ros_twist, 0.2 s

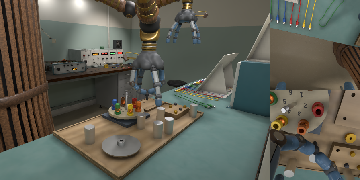R 559 -111 116, 1 0 -100, 94 34 1, 8, tips 0 -14 163, 119 0 176, 0 14 162, -117 0 176. L 777 326 338, 0 0 -100, 37 -93 0, 195, tips 0 110 179, 110 0 179, 0 -110 179, -110 0 179. Camera 548 -838 330, -5 96 -26, 100 6 3

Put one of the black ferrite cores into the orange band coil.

right_twist: {linear: {x: -0.113, y: -0.050, z: 0.043}, angular: {x: 0.00, y: 0.00, z: 0.00}}
right_gripper: {position: 0.000}
right_thumb: {thumb_x: 0.000, thumb_y: 0.000, thumb_z: 0.000}
right_index: {index_x: -0.013, index_y: 0.000, index_z: 0.005}
right_middle: {middle_x: 0.000, middle_y: 0.000, middle_z: 0.000}
right_ring: {ring_x: 0.000, ring_y: 0.000, ring_z: 0.000}
left_twist: {linear: {x: 0.000, y: -0.002, z: 0.001}, angular: {x: 0.00, y: 0.00, z: 0.00}}
left_gripper: {position: 0.195}
left_thumb: {thumb_x: 0.000, thumb_y: 0.000, thumb_z: 0.000}
left_index: {index_x: 0.000, index_y: 0.000, index_z: 0.000}
left_middle: {middle_x: 0.000, middle_y: 0.000, middle_z: 0.000}
left_ring: {ring_x: 0.000, ring_y: 0.000, ring_z: 0.000}
